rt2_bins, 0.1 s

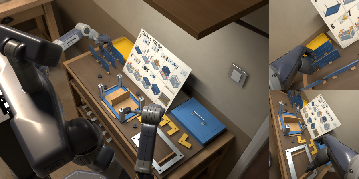R 422 -147 217, 0 0 -100, 77 64 0, 96, tips 15 -12 123, 21 106 124, 4 106 125, -13 107 122, -28 104 102. L 576 497 114, 5 0 -100, -100 1 -5, 18, tips 15 -30 124, 24 -63 125, 6 -63 125, -10 -40 66, -21 -39 59. Base. Camera -33 -646 1222, 38 53 -76, 81 -59 0

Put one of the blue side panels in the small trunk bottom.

0 128 128 128 128 128 128 0 128 128 128 128 128 128 128 128 128 128 128 128 128 128 128 128 128 125 128 128 128 208 128 128 128 128 128 128 128 128 128 128 128 128 128 128 128 128 128 128
